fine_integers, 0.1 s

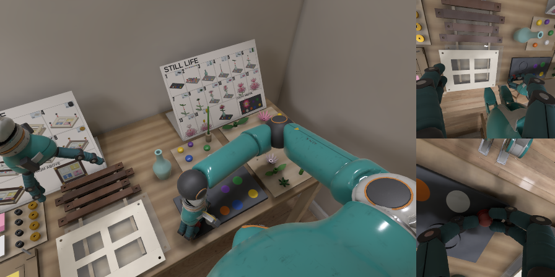R 330 27 14, 0 1 -100, -46 89 1, 13, tips 0 -17 129, 12 13 130, -12 12 130. L 479 273 265, 2 -24 -97, 0 -97 24, 126, tips 0 75 145, 12 -74 147, -12 -74 147. Base. Camera 46 133 750, 59 -31 -75, -48 -88 -1
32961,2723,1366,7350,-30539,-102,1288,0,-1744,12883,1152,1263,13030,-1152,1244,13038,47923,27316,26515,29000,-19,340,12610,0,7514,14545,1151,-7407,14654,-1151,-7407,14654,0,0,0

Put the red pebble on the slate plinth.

32968,2720,1370,7349,-30541,-99,0,0,-1645,12885,1151,1063,12931,-1152,1045,12940,47908,27308,26549,29000,-22,348,12610,0,7514,14544,1151,-7407,14654,-1152,-7407,14654,-16,21,0
